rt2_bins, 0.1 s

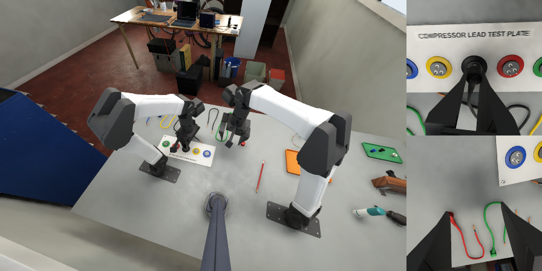R 259 17 912, 2 6 -100, -8 100 6, 75. L 206 227 838, 1 -2 -100, 16 99 -2, 21. Camera -92 24 1434, 54 19 -82, 33 -94 0

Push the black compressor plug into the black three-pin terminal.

0 128 128 128 128 128 128 0 128 128 127 129 128 128 218
